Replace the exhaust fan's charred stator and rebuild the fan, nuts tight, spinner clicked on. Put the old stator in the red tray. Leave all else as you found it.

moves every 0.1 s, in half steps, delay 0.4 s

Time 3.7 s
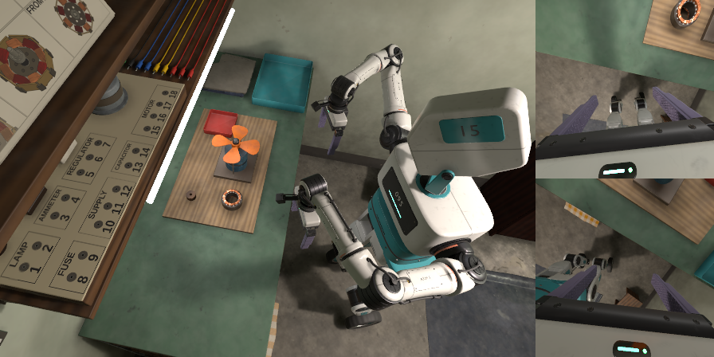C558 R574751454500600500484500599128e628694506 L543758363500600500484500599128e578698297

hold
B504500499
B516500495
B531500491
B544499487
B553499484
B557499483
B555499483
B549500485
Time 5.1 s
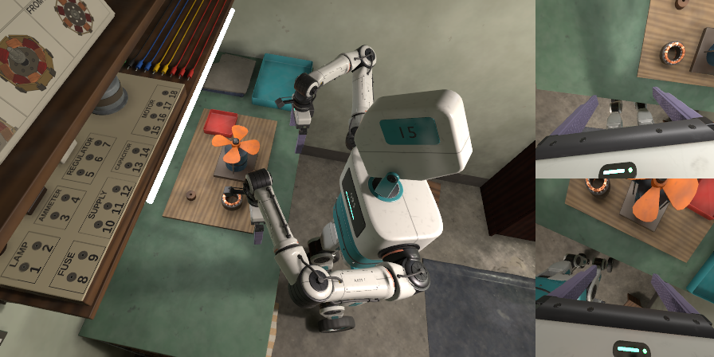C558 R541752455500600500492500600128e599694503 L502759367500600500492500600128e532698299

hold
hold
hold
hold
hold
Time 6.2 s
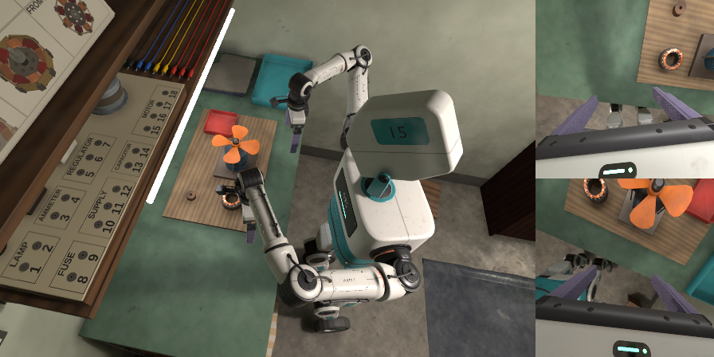C558 R539751456500600500493500600128e597694503 L500758368500600500492500600128e529698299

R494504502493506501500e502524509
R494506502491508502500e503528507
R491508502490508500500e502530509
R490508500488508502500e499534508
R489510499487508500500e496534508
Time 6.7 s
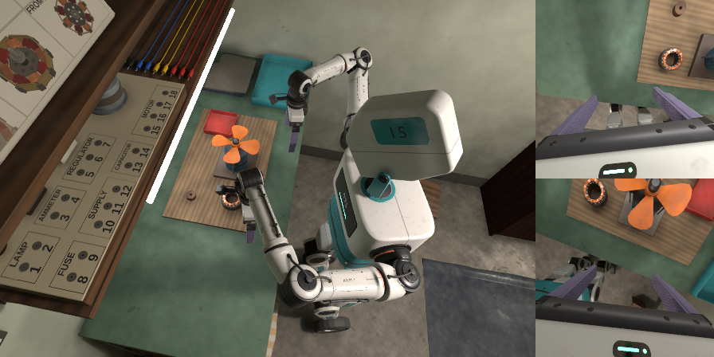C558 R538752456499600494497506600128e598699504 L500758368500600500492500600128e529698299

R486510498487506500500e493534508
R483512495489506499500e486538508
R483512491489506499500e482536507
R481512489489504499500e481532505
R480510488492502499500e477532506
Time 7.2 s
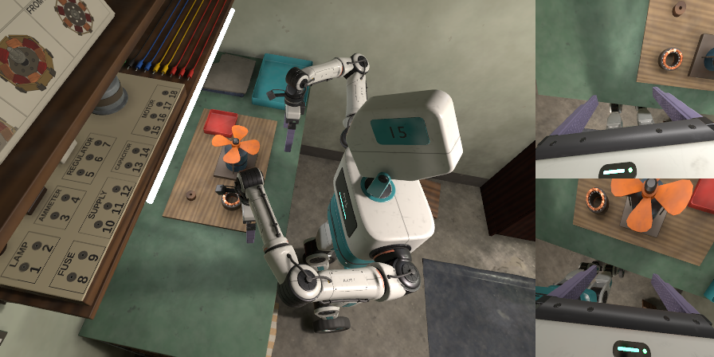C558 R535755456498599483505517598128e598708507 L500758368500600500492500600128e529697299

R479510486492502499500e470530504
R478510485493500498500e468524502
R476510486496500498500e466518502
R476508486497500497500e466514499
R476506486499498498500
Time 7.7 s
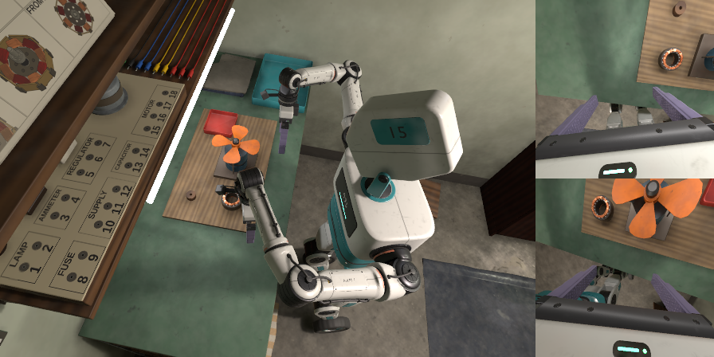C558 R530758454498596473509527596128e592717508 L500758368500600500492500600128e529697299

R476506486502498499500
R477502490503498497500e459502494
R477500493506498498500e467486493 Le500496500
R478500498509498498500e471478493 Le500498500
R474498503513500500500e470476491
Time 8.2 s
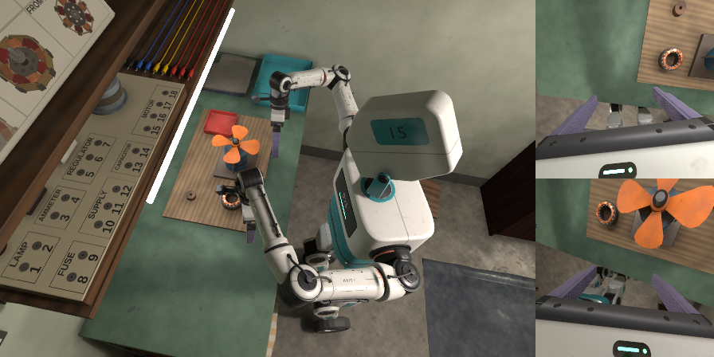C558 R524760450501595470509530595128e582721507 L500758368500600500492500600128e529698299

R472494507514502499500e468468489
R476492509514504499500e475468492
R482492512513504500500e484470493
R485492517513504500500e491472495
R485490520512504503500e492474493
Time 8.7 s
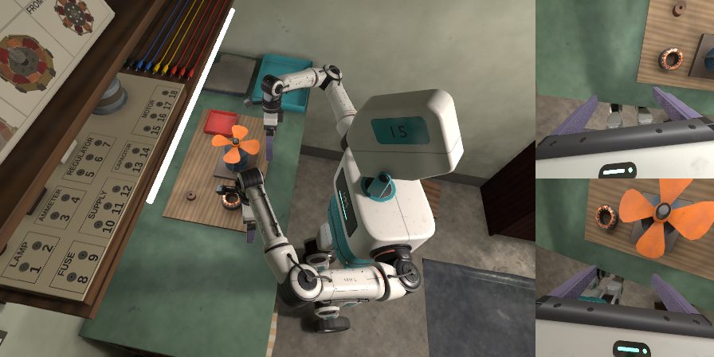C558 R518760449503597477508523597128e573716505 L500758368500600500492500600128e529697299

R487490518512504503500e495474494
R488490520511506501500e494474492
R489490519511506501500e494476492
R492490519510504500500e495480494
R495490517508504501500e499482496
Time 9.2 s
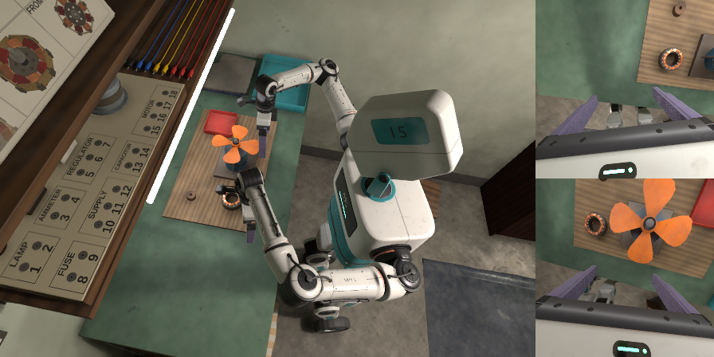C558 R513758453502599489512511599128e570708503 L500758368500600500492500600128e529697299

R496492514507504502500e503486497
R496494511504504502500e503488497
R498496507503502500500
R500498503
hold
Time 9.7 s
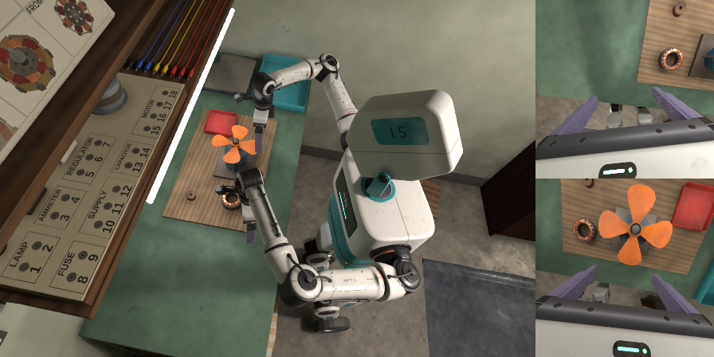C558 R510755458500600498517502599128e570703502 L500758368500600500493500600128e529697299

hold
R483504504500500500460 L512500486
R465508508500500500460 L525500467
R445512511500500500460 L537500447
R429514513 L549500433
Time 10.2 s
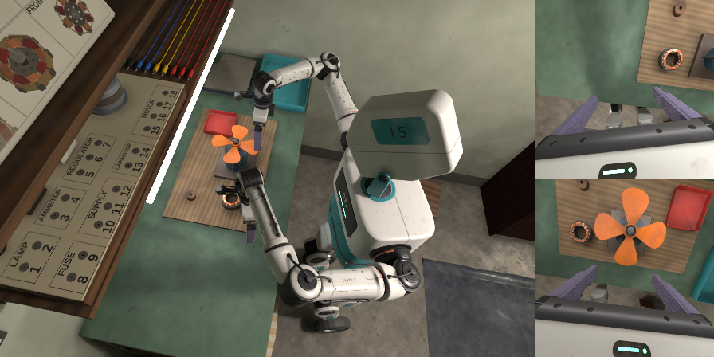C558 R510754459500600500518500598128e570702502 L500758368500600500492500600128e529697299

R423514516501500502460 L560500421
R427514515501500502460 L564500413
R445510511501500502460 L567500411
R464506506501500502479 L567500411e555502412
R481502502 L567500411
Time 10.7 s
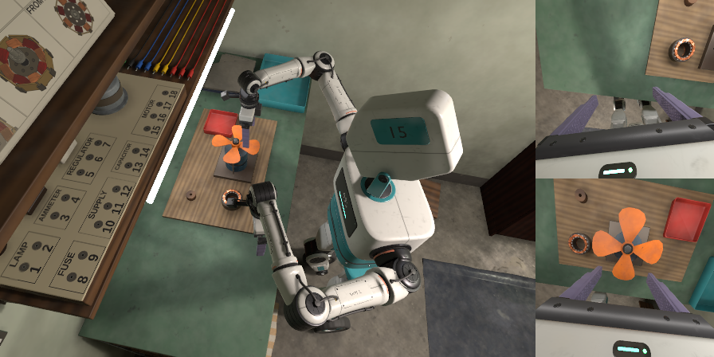C558 R494757462501600500518500598087e560698496 L511758353499600501492499600128e534698281

R494502502 L567500411
R498500501 L568500412
L566500413
L560500418
L552500428
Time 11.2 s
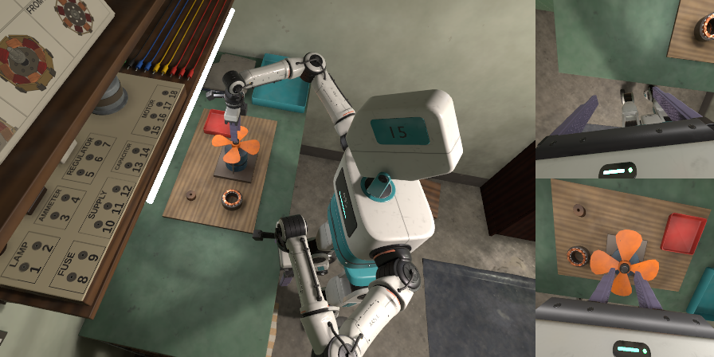C558 R485759464501600500518500598045e554696492 L530758328499600501492499600128e551700256

L540498448
L527498466
L513500482
hold
hold
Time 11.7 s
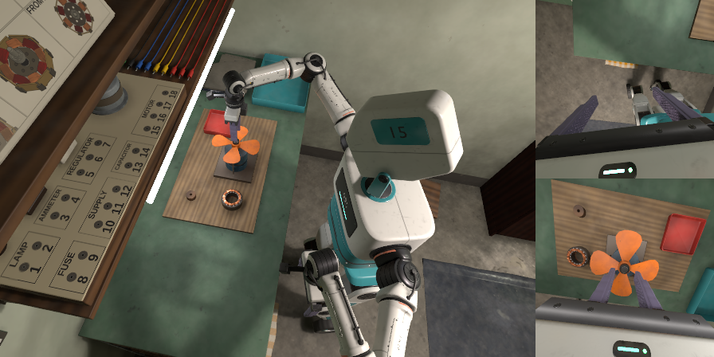C558 R486759464500600500518500598045e554697493 L545758309499600501492499600128e573707240

hold
R500512500500502500500
R498526501
R498538501500502500500
R500544500498504501500e499526508
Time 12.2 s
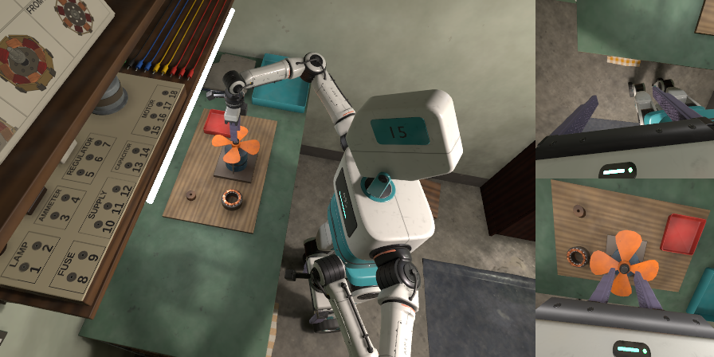C558 R485759464500600500518500598045e554697493 L547758306500600500492500600128e575708239

R499536498e499528508
R500524500e499518506
R500512500e500508503
Re498504501
hold
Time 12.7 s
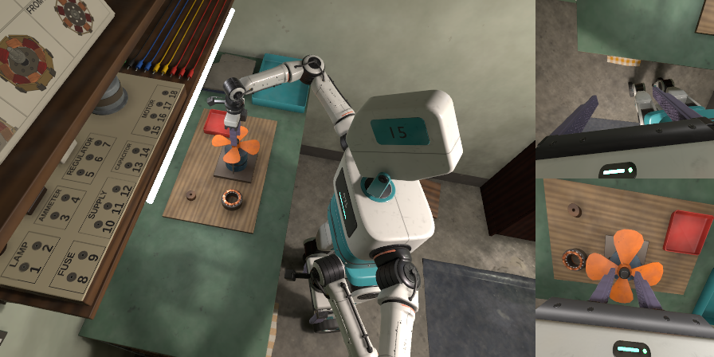C558 R485768464500600500520500598045e554702494 L547758306500600500492500600128e575708239

R500500500
hold
hold
R500500500
hold
hold
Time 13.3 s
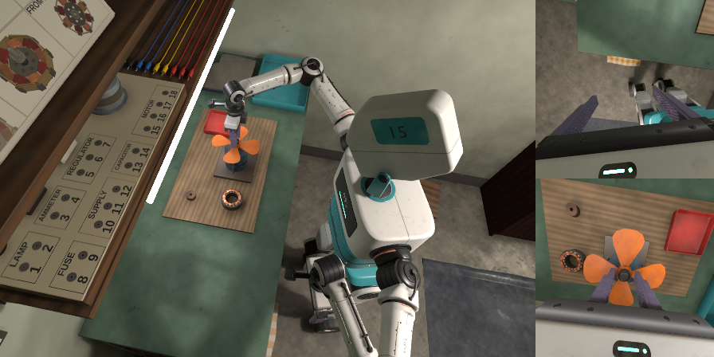C558 R485770464500600500520500598045e554703495 L547758306500600500492500600128e575708239

R500500500500500500460
R500500500500500500460
R500500500500500500460
hold
hold
R500500500502500499472
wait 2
R501496502
R501490502
R500480500
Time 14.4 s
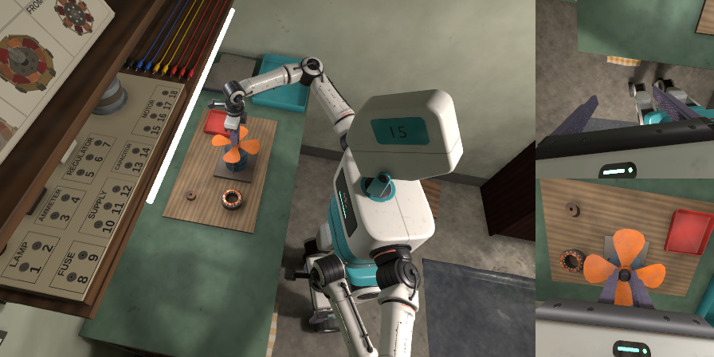C558 R485770464500600500520500598027e554703494 L547758306500600500492500600128e575708239

R500470500501500502500
R502474493
R503486485
R505492465
R511496440
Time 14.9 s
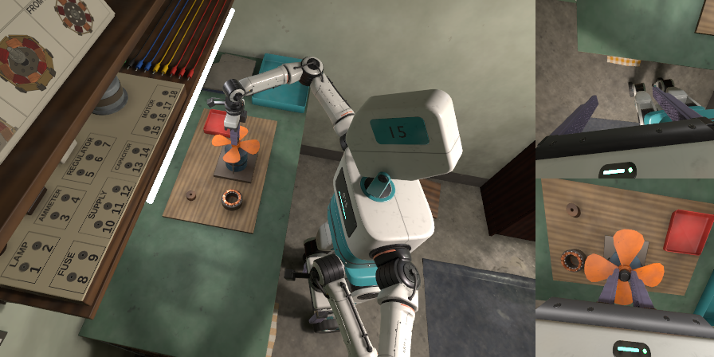C558 R485766464500600500520500598027e554702494 L547758306500600500492500600128e575708239

R516502421
R517508407e476482476
R518514398e469478468
R520520397e464484465
R521526398e462488462
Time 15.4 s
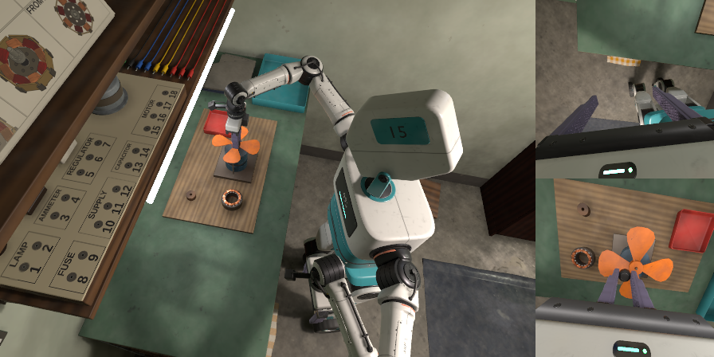C558 R488764451499600501520499598027e551699492 L547758306500600500492500600128e575708239

R520530400e459488456
R518534401
R518540404
R517548407
R517556412e455508441
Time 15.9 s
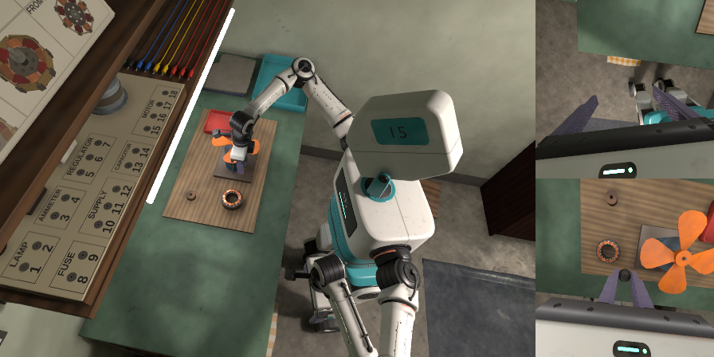C558 R493770424500600501521499598027e541694481 L547758306500600500492500600128e575708239

R515566419e457512437
R512576429
R511584443
R507590458
R504586473
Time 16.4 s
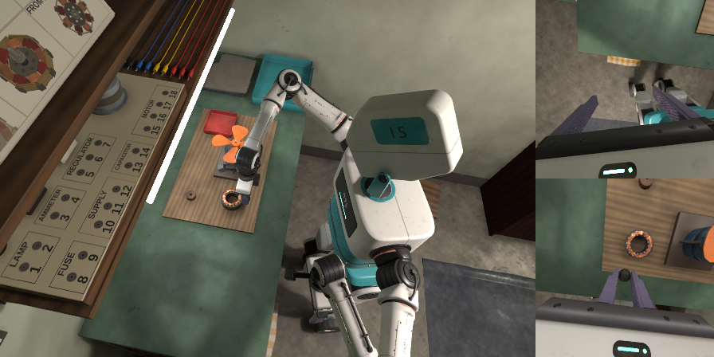C558 R498785399500600501520499598027e528696464 L547758306500600500492500600128e575708239

R501572489
R500552497e491522489
R500532500
R497516500
R500506500
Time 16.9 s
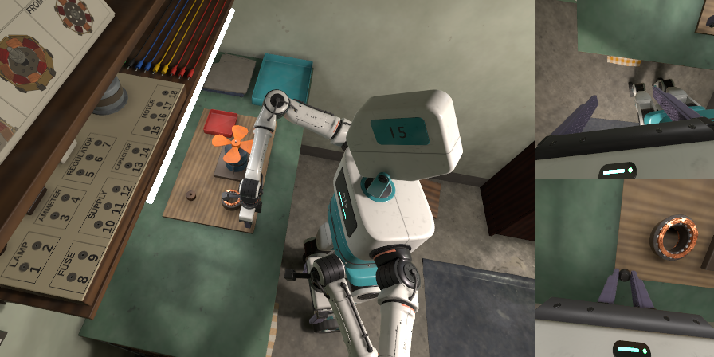C558 R500808388500600501520499598027e520707452 L547758306500600500492500600128e575708239

hold
hold
R500504500500500500520
hold
hold
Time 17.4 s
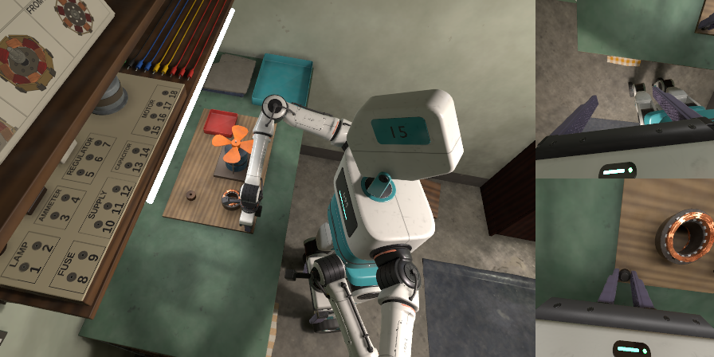C558 R500812388500600500520500598027e519709451 L547758306500600500492500600128e575708239

hold
hold
hold
R498490501
R498474501
R501454502
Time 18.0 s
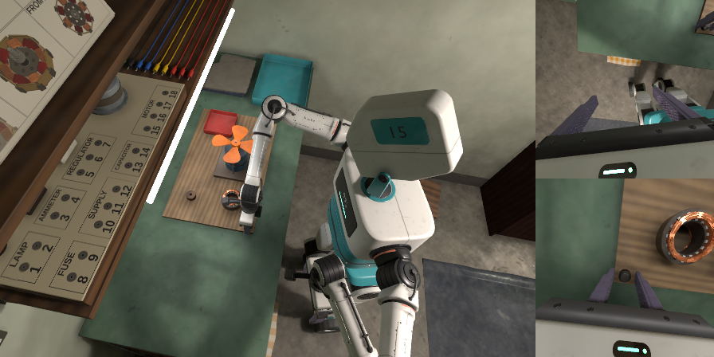C558 R500812388500600500520500598047e519709451 L547758306500600500492500600128e575708239

R501434504500504500500
R497420515500508500500
R494412531500510500500
R491412546502512499500e535456547
R491420559500514497500e539462548
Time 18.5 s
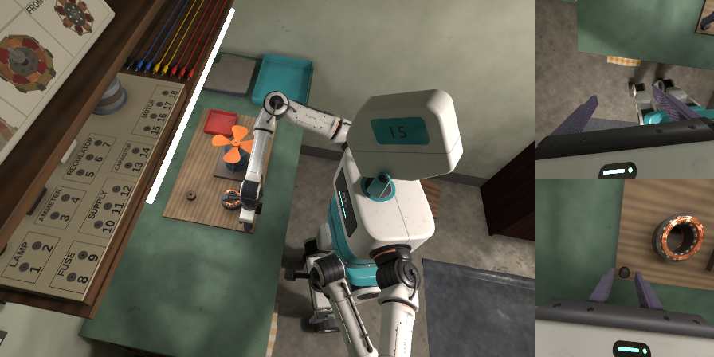C558 R500803389499600500522500598047e521704454 L547758306500600500492500600128e575708239

R488430571500516497500
R484438579500516500500
R483448585500516500500
R484456589502516499500
R481462592502516499500e543498547
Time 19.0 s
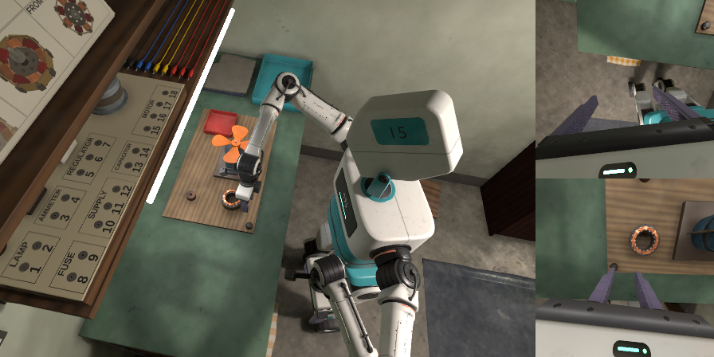C558 R498780402500600500534500594047e531694467 L547758306500600500492500600128e575708239

R481468595503518500500e542500543
R482474596503518500500e538508541
R482480599502516499500e536512538
R480484600500514500500e535514534
R481490597503514500500e531516529
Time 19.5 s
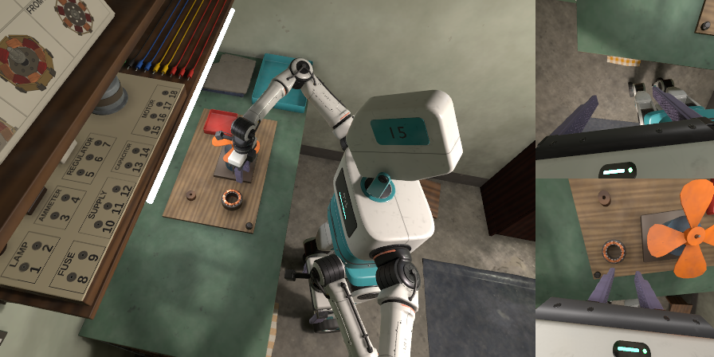C558 R493768427500600499548501588047e543694483 L547758306500600500492500600128e575708239

R481498592503512500500e523516522
R484504582502510499500e518512516
R489510563500506500500
R493514539501504502500
R495512519
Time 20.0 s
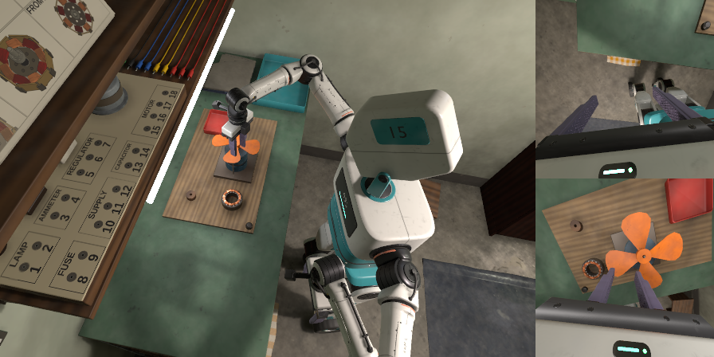C558 R487764454500600500560500580047e552698492 L547758306500600500492500600128e575708239

R498506507
hold
R500500500
hold
hold
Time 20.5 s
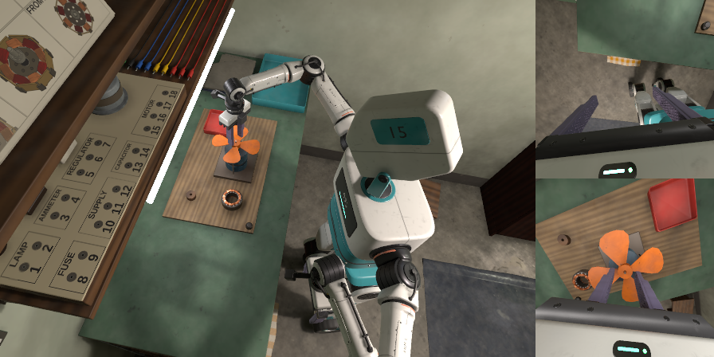C558 R485767464500600500562500578047e554701494 L547758306500600500492500600128e575708239

R500512500
R501522502
R501524502
R500520500
R500512500
hold
R500502500
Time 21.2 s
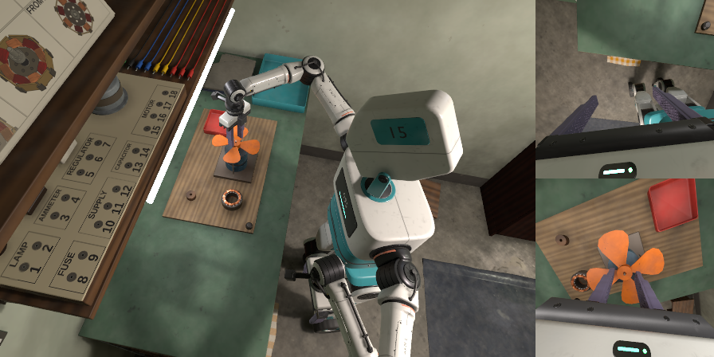C558 R485770464500600500562500578047e554702494 L547758306500600500492500600128e575708239

hold
hold
hold
hold
R500500500500500500460
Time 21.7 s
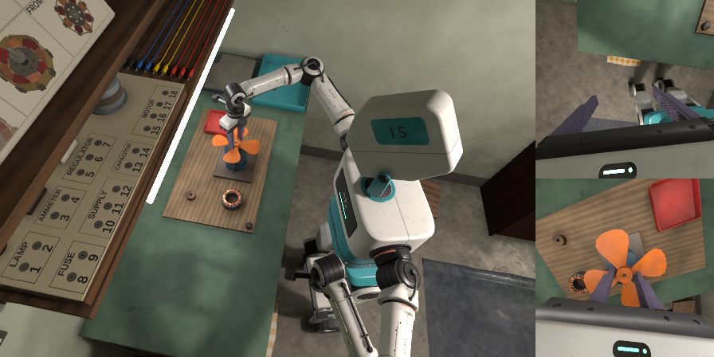C558 R485772464500600500562500578047e554703495 L547758306500600500492500600128e575708239

R500500500500500500460
R500500500500500500460
R500500500500500500460
R500500500500500500490
R500500500500500500490
R500494500500500500490
R500484500
R500470500
R500458500
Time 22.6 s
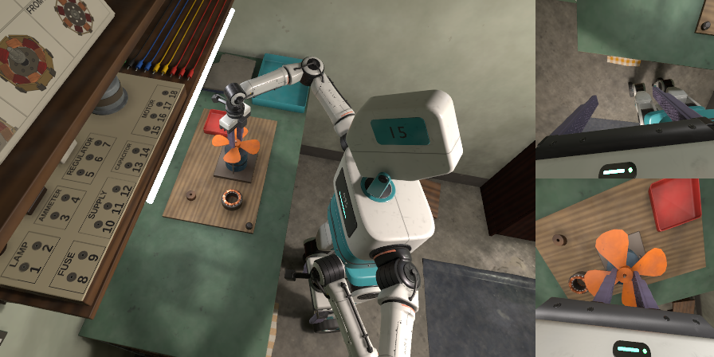C558 R485772464500600500562500578037e554703495 L547758306500600500492500600128e575708239

R501454502
R502458506502502499500
R509464521
R517474540499504498500
R527488563499506498500e539510523
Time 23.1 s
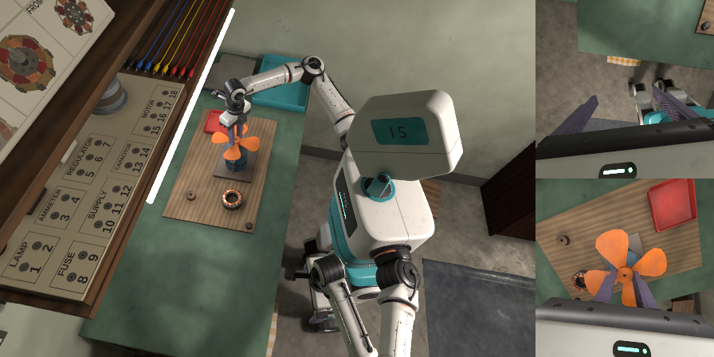C558 R485765464499600500562500578037e555700494 L547758306500600500492500600128e575708239

R537500581500508500500e549520530
R541510590500508500500
R542520594502510499500
R541528596502510499500
R540536591502510499500
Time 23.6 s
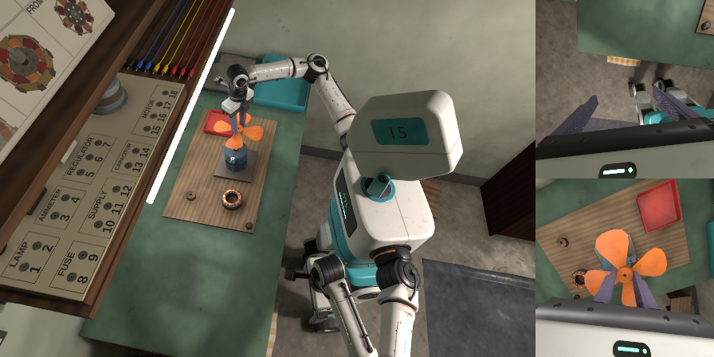C558 R490758475500600500565500576037e563702499 L547758306500600500492500600128e575708239

R539544587502512499500
R536550584503512500500
R535558582503512500500
R533566576500510500500
R529574569500510500500
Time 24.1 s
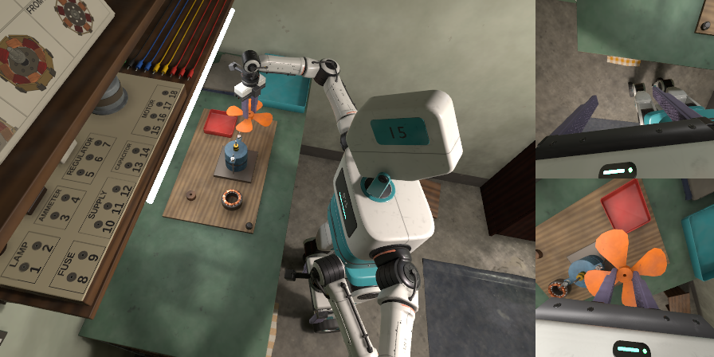C558 R501765501500600499572500569037e576715506 L547758306500600500492500600128e575708239

R526582558503510500500
R520588548503510500500
R515590534500508500500
R509584521500506500500
R503570510501504502500
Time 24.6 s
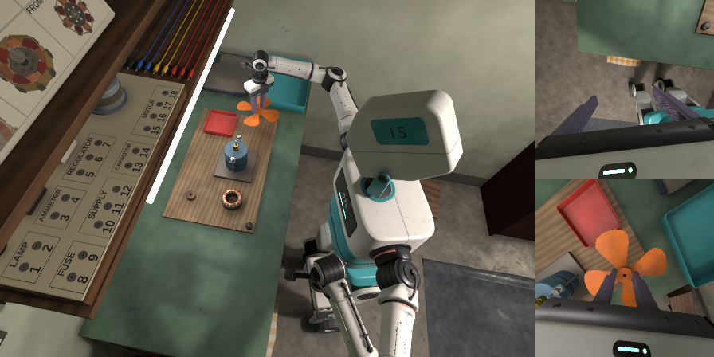C558 R510784522500600499579500561037e584724507 L547758306500600500492500600128e575708239

R501550504
R500530500
R500516500
hold
hold
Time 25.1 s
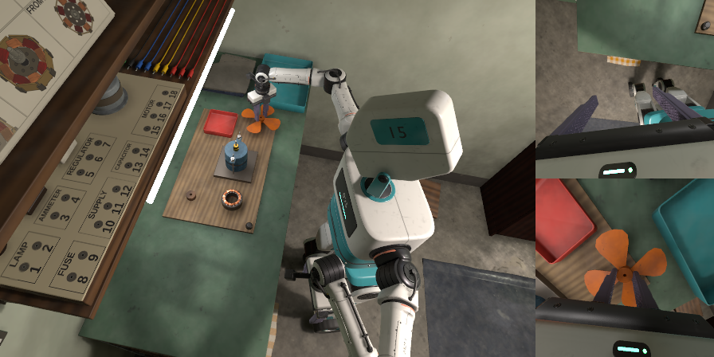C558 R513806529501600500583499556037e583724507 L547758306500600500492500600128e575708239

R500502500500502500500
hold
hold
R502502499500500500510
hold
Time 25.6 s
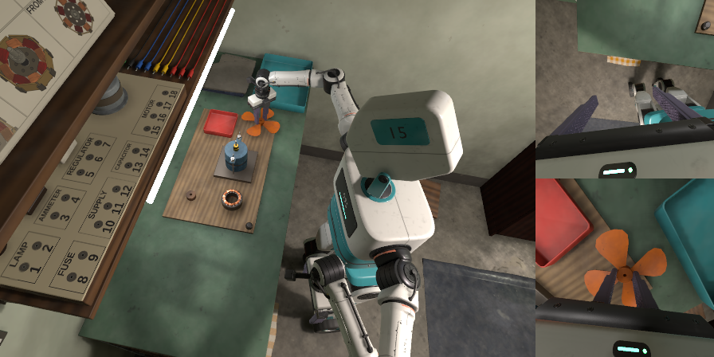C558 R513809529500600500583500556037e583724507 L547758306500600500492500600128e575708239

hold
hold
hold
hold
R499490498
R499474498500498500500
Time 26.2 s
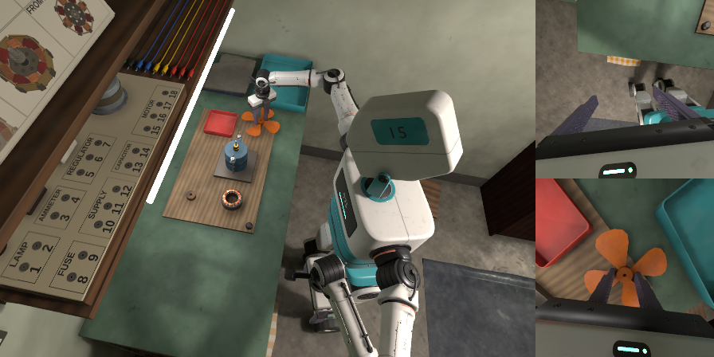C558 R513809529500600500583499556047e583724507 L547758306500600500492500600128e575708239

R497450497500494500500
R497428493500490500500
R492414481500486500500
R487408467500482500500
R481408457499478498500
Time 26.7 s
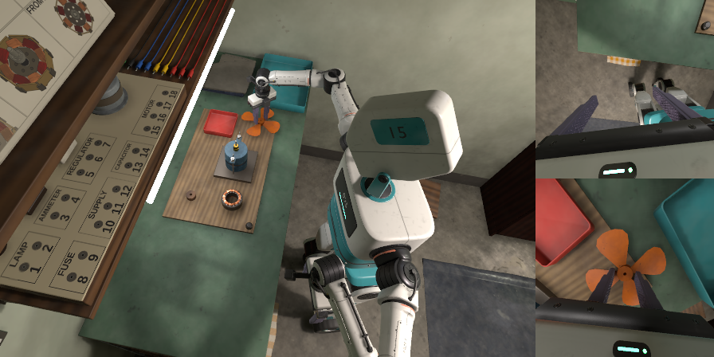C558 R513805528500600500582500557047e584725508 L547758306500600500492500600128e575708239

R475414446499476498500
R470422434499476498500
R470430427499474498500
R466436422500472500500
R462444418500472500500
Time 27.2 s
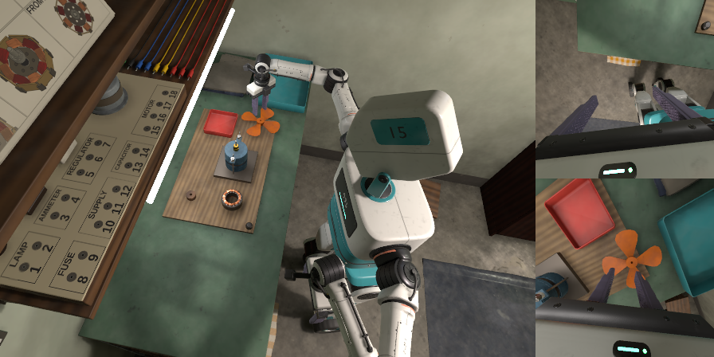C558 R509781520499600500572500569047e583722507 L547758306500600500492500600128e575708239

R460454412499474498500
R460464409499474498500
R459474407500474500500
R457486404500474500500
R459502407498476501500
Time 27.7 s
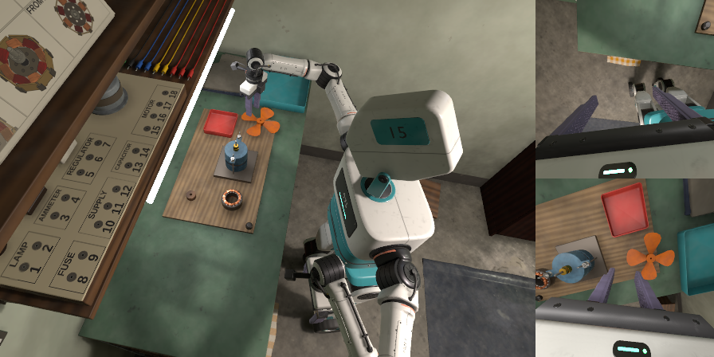C558 R500763499500600501552500585047e571713504 L547758306500600500492500600128e575708239

R465520418498480501500e457482475
R472536436498484501500e467490481
R479548455498488501500
R489550473498490501500
R494542487
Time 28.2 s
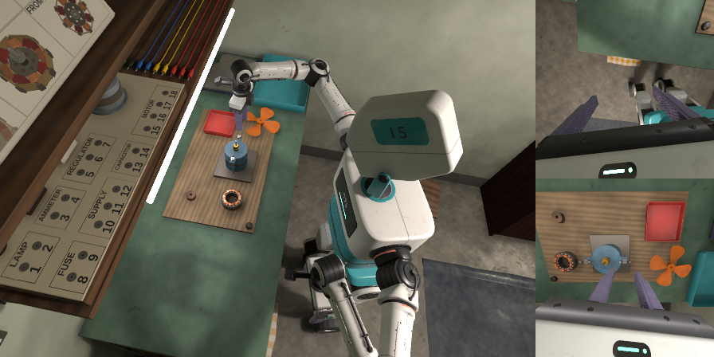C558 R489759473500600501530499595047e557706497 L547758306500600500492500600128e575708239

R498528494500496500500
R500512500
hold
R498500501
hold
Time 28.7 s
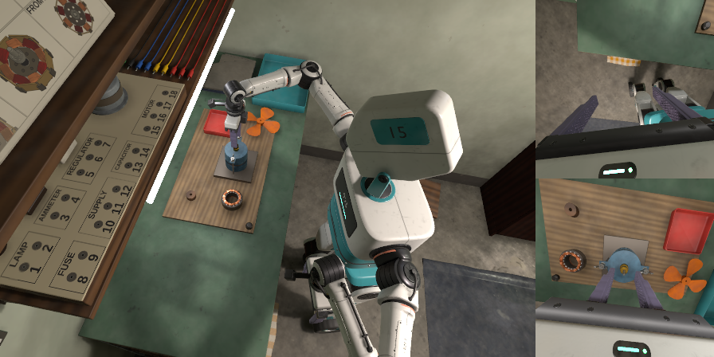C558 R485771464500600500521500598047e553708495 L547758306500600500492500600128e575708239

hold
hold
R500514500500498500489
R500526500
R498526501
R500522500
